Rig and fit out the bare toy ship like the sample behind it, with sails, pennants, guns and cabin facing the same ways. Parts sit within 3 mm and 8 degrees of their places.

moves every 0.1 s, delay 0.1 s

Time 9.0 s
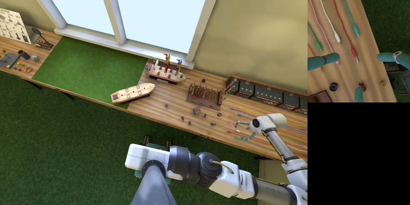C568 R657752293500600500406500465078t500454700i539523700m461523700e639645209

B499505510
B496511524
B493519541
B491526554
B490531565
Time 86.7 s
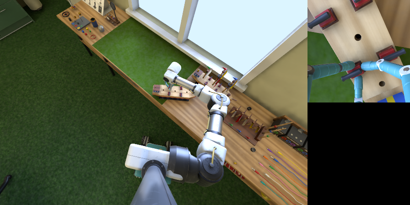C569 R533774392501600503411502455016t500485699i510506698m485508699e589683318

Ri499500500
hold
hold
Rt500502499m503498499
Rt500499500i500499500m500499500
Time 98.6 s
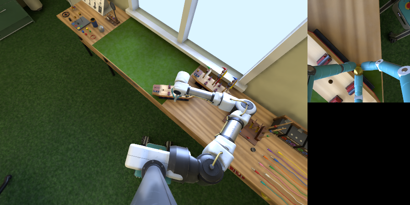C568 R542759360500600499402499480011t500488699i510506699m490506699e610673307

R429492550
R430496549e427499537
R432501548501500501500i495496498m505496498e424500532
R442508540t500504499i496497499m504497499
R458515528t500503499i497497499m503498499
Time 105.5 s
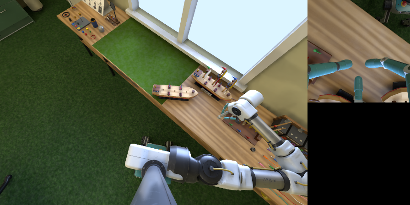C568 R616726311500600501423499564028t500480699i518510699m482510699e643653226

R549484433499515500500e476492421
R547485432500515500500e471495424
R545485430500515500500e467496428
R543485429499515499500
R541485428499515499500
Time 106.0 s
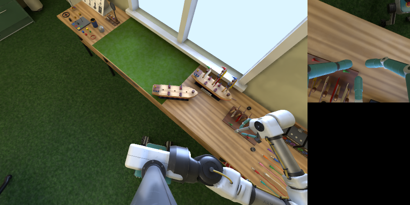C568 R634721287499600501437499578028t500480699i518510699m482510699e634649195

R541486428499515499500e461497444
R541486428499515500500e462499451
R541488428499515500500e463499457
R541490427499515500500e465499463
R542492427500515499500e466498467
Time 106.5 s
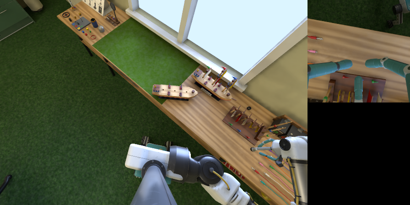C568 R654715256499600500456500590028t500480699i518510699m482510699e619648173

R541495428500515499500e471499474
R540501431499515499500e476499480
R533507442499513500500e484502487
R524513459499509500500
R513513476
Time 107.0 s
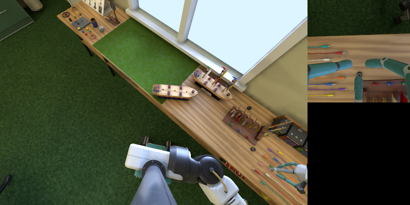C568 R670715229499600500475499597028t500480699i518510699m482510699e607648162

R506509489499502499500
hold
hold
hold
hold
hold
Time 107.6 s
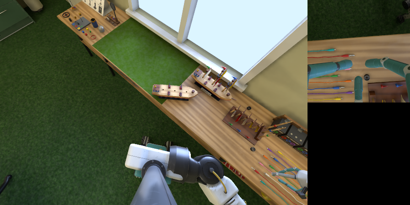C568 R672719225500600500478500597028t500480699i518510699m482510699e605648161

hold
R498499503
R498499504
hold
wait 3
B499495506
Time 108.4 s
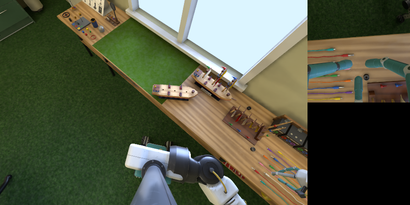C568 R672719225500600500478500597028t500480699i518510699m482510699e605648161

B496486517
B493474532
R505502500 B491463545
B489454557
B488448565
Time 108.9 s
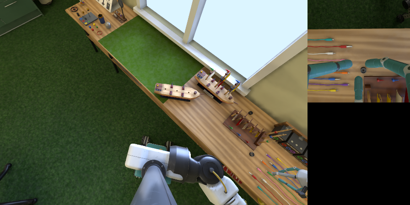C568 R676718225500600500478500597028t500480699i518510699m482510699e611649161

B487444571
B487443573
B488444572
B489448567
B490454560
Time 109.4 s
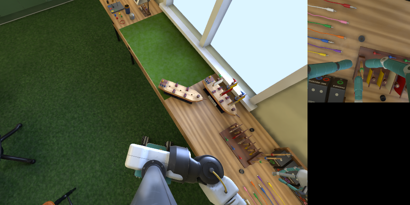C568 R674719225499600500478500597028t500480699i518510699m482510699e606649162

B491462550
B493471537
B495483522
hold
hold
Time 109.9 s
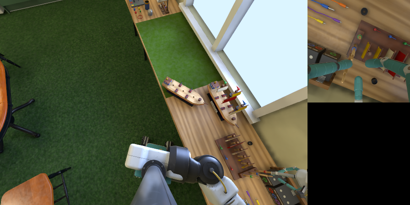C568 R669719226499600499478500597028t500480699i518510699m482510699e601648161

hold
hold
hold
hold
hold
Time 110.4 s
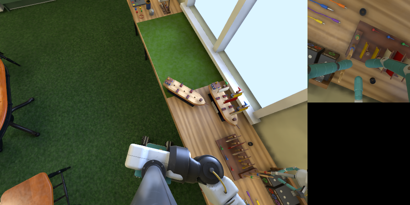C568 R672718225500600499478501597028t500480699i518510699m482510699e606648161

hold
hold
hold
R505496501
R513494501
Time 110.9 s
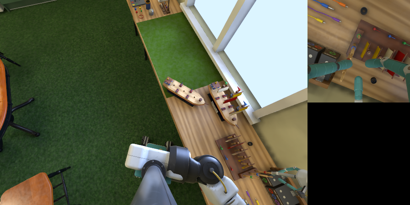C568 R672719225500600500478500597028t500480699i518510699m482510699e605648161

R527493500
R537495500
R535502500
R525507500
R512508500e509506508
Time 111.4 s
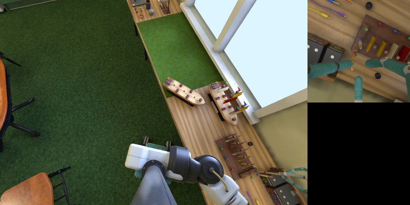C568 R683717225499600500478500597028t500480699i518510699m482510699e611647166

hold
hold
R499499501
hold
hold
R501508502
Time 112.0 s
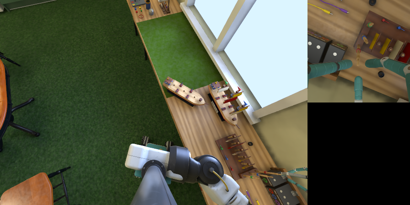C568 R686719225500600500478500597028t500480699i518510699m482510699e612648167

R502519502
R502537502
R501551502e507511506
R499561501e507514506
R499565501e509515507
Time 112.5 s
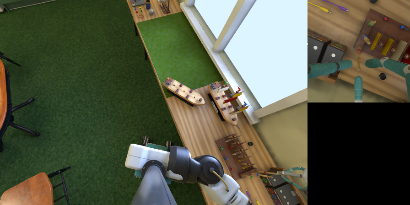C568 R687726225500600499478500597028t500480699i518510699m482510699e614649168

R499564501
R499560500
R499549501e509513510
R498537501
R498521501
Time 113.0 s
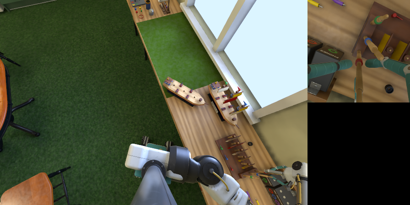C568 R687754225499600499478500597028t500480699i518510699m482510699e616654171

hold
hold
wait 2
R499499500
Rt500503501i496498501m504498501
hold
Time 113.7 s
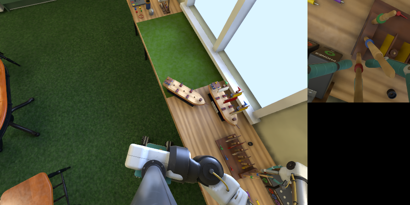C568 R687759225500600500478500597028t500480699i518510699m482510699e617656172

Rt500503501
Rt500505500i495497500m505497500
Rt500506500i494497500m506497500
Rt500506499i494497499m506497499
Rt500506499i494497499m506497499
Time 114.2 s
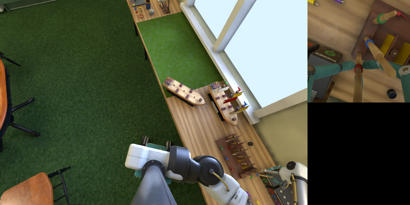C568 R687760225500600500478500597014t500486700i512507700m488506700e617656172

Rt500508499i492495498m508496498
Rt500508498i492495497m508495497
Rt500509497m509495497
Rt500509497i492494497
Rt500510497m508494497
hold
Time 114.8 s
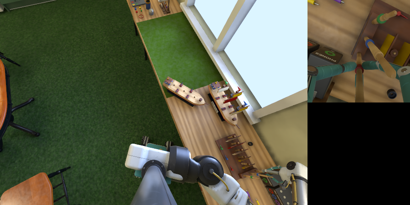C568 R687759225500600500478500597012t500489700i511507701m489507701e617656171

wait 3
R499499500
hold
hold
R499490500
R498478501
R497458503
R493441507500499500500e495491494
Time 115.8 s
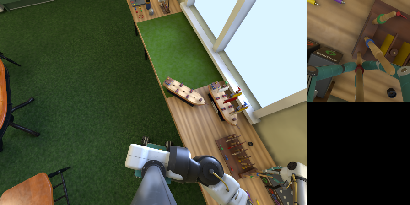C568 R687757225500600500478500597012t500489700i511507701m489507701e616655171

R484433519500498500500
R474435534500496500500
R464446547500495500500e504493504
R457457557500494500500e509496509
R452468563500493501500e514499514
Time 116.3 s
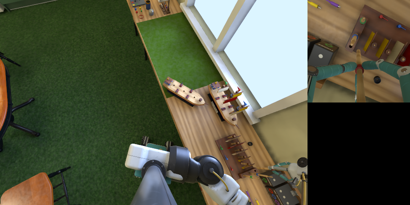C568 R682737232500600500475500597012t500490700i511507701m489507701e614651169

R450476566500492501500e520500521
R449483567500492501500e523499525
R448488568500492501500e526502529
R447492568500492501500e528502534
R447494568500492500500e530501540
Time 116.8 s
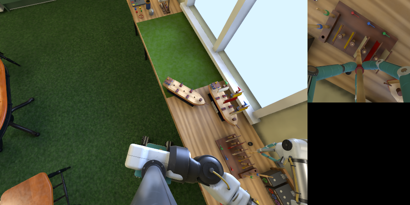C568 R661725259500600500465500594012t500490700i511507701m489507701e621650176

R447497568500492500500e532502548
R447498568500492500500e532503553
R447499569501492501500
R447500568501492501500
R447500568501493501500
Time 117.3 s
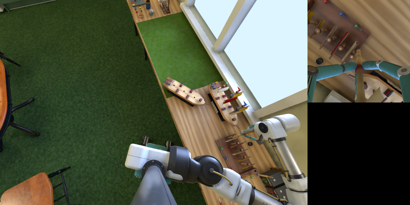C568 R643724283501600499456501590012t500490700i511507701m489507701e634651195

R447500568500493500500
R446500568500492500500
R446501568501492500500
R446501567501492500500
R447501566501492501500
